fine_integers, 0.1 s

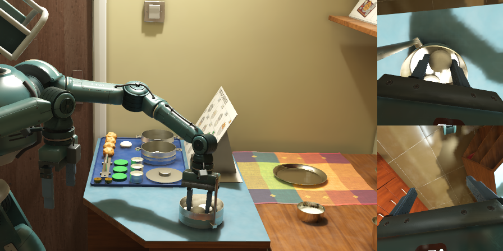R 332 -259 274, 0 1 -100, 0 100 1, 110. L 589 176 47, -2 -17 -98, -100 6 1, 47. Base. Camera 786 -1288 797, -15 94 -31, 98 18 5
33200,-25908,27374,-16,31368,97,11000,58895,17636,4703,20592,-21876,1717,4663,0,0,0

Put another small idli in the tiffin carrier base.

33240,-25907,27461,-14,31359,112,11000,58992,17640,2904,20603,-21897,1745,4408,-22,1,0
